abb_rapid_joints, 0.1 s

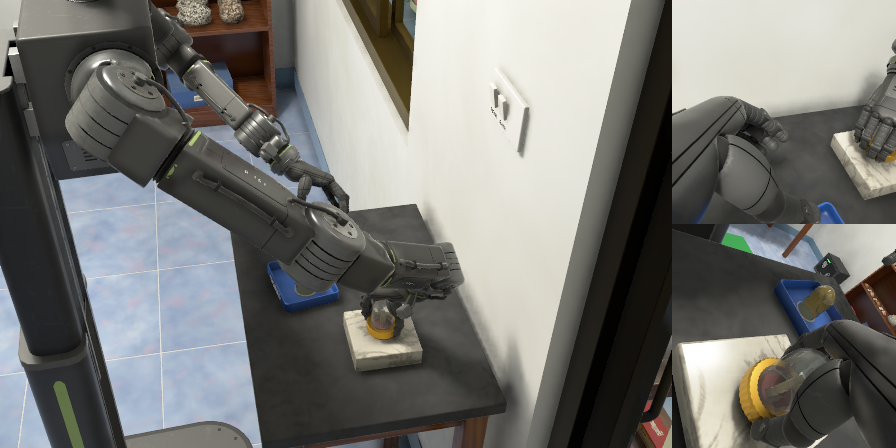R joints 52 23 -90 48 113 -65 -114, 456 -129 53, 0 -1 -100, -57 82 -1, 49, tips 13 8 105, 18 71 105, 4 69 105, -10 62 102, -23 65 92. L joints 18 51 -67 113 -2 -25 103, 395 73 152, 1 -68 -73, -100 0 -1, 60, tips 13 -3 105, 17 -75 106, 3 -76 105, -11 -76 103, -23 -77 91. Torso joints 920. Base. Camera 127 -1109 1088, 19 76 -62, 97 -24 0
T_ROB_R: MoveAbsJ [52.3,22.7,-90.3,48.4,112.5,-65.4,-114.0], vmax, fine, tool0;
T_ROB_R: g_MoveTo 48.9;
T_ROB_R: Set_thumb [13.1,8.5,104.5];
T_ROB_R: Set_index [17.7,70.5,105.3];
T_ROB_R: Set_middle [4.2,69.4,105.0];
T_ROB_R: Set_ring [-10.1,61.7,101.6];
T_ROB_R: Set_little [-23.2,64.7,91.7];
T_ROB_L: MoveAbsJ [17.6,50.5,-66.9,112.5,-1.8,-25.4,103.3], vmax, fine, tool0;
T_ROB_L: g_MoveTo 60.0;
T_ROB_L: Set_thumb [12.6,-2.9,104.9];
T_ROB_L: Set_index [17.4,-75.5,105.5];
T_ROB_L: Set_middle [3.0,-75.6,105.5];
T_ROB_L: Set_ring [-10.7,-76.4,102.5];
T_ROB_L: Set_little [-22.9,-77.0,91.0];
Set_torso [920.4];
Set_base [0.0,0.0,0.0];

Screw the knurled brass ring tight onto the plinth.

T_ROB_R: MoveAbsJ [49.1,33.9,-90.6,66.3,110.9,-41.1,-83.3], vmax, fine, tool0;
T_ROB_R: g_MoveTo 34.1;
T_ROB_R: Set_thumb [15.4,43.9,95.5];
T_ROB_R: Set_index [16.9,49.3,101.8];
T_ROB_R: Set_middle [4.6,56.8,102.3];
T_ROB_R: Set_ring [-10.8,60.0,101.1];
T_ROB_R: Set_little [-23.2,64.6,91.7];
T_ROB_L: MoveAbsJ [17.9,50.5,-67.0,112.5,-1.6,-25.5,103.3], vmax, fine, tool0;
T_ROB_L: g_MoveTo 60.7;
T_ROB_L: Set_thumb [12.5,-2.1,104.8];
T_ROB_L: Set_index [17.4,-75.6,105.5];
T_ROB_L: Set_middle [3.0,-75.7,105.5];
T_ROB_L: Set_ring [-10.7,-76.5,102.5];
T_ROB_L: Set_little [-22.8,-77.1,91.3];
Set_base [-0.1,0.1,0.0];
